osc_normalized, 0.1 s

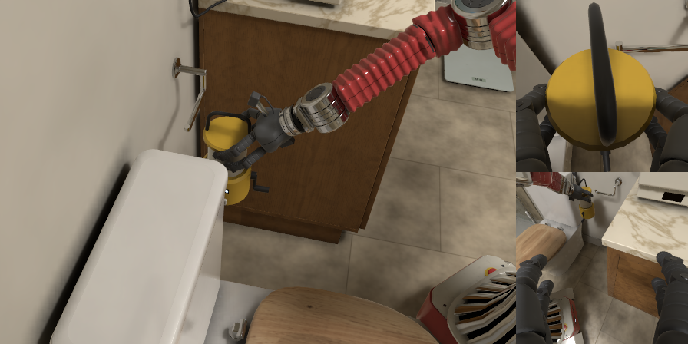R 513 -96 973, 25 77 -58, 94 -33 -3, 126, tips 18 -74 147, 18 74 147, -18 74 147, -18 -74 147. L 615 558 723, 55 53 -64, 67 -74 -3, 83, tips 18 51 146, 18 -48 146, -18 -45 147, -18 44 146. Camera -103 1032 1609, 53 -41 -75, -55 -83 6

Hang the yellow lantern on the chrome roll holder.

[0.000, 0.000, 0.000, 0.000, 0.000, 0.000, -1.00, 0.000, 0.000, 0.000, 0.000, 0.000, 0.000, 0.000, 0.000, 0.000, 0.000, 0.000, 0.000, 0.000, 0.000, 0.000, 0.000, 0.000, 0.000, -0.07, 0.000, 0.000, 0.000, 0.000, 0.000, 0.000, 0.000, 0.000, 0.000, 0.000, 0.000, 0.000]
